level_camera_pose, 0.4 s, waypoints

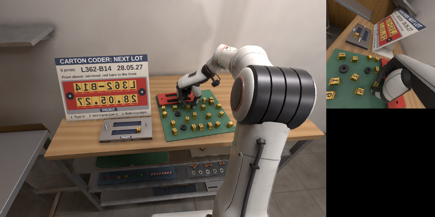R 122 547 619, 4 100 -2, -95 4 32, 10, tips 30 36 177, 29 72 174, 9 62 105, -14 57 94, -31 56 87. Base. Camera 593, 0 68 73, 100 0 0
R530637405504600498405504532010t500500500i500500500m500500500r500500500l500500500 B500500500

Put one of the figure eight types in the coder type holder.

R525621401505600497409506541000t501513497i499488494m500499500
